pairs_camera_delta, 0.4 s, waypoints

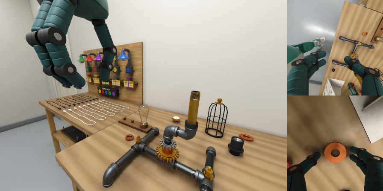R 448 234 265, 0 97 25, -91 10 -41, 74, tips 0 -46 145, 12 45 147, -12 45 147. L -87 -33 176, 1 97 26, 37 -24 90, 46, tips 0 32 145, 12 -31 146, -12 -31 146. Base. Head 14 15. Camera 314, 0 -97 -25

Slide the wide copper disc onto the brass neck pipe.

R: position x=+0 y=+6 z=+2 rotation rx=+0.2 ry=-0.1 rz=-0.3 grip=+1 thumb thumb_x=+0 thumb_y=+0 thumb_z=+0 index index_x=+0 index_y=+0 index_z=+0 middle middle_x=+0 middle_y=+0 middle_z=+0 | L: position x=+0 y=+0 z=+0 rotation rx=-0.3 ry=+0.8 rz=+0.3 grip=-1 thumb thumb_x=+0 thumb_y=+1 thumb_z=+0 index index_x=+0 index_y=+0 index_z=+0 middle middle_x=+0 middle_y=+0 middle_z=+0 | base forward=+0 left=+0 turn_left=+0.0
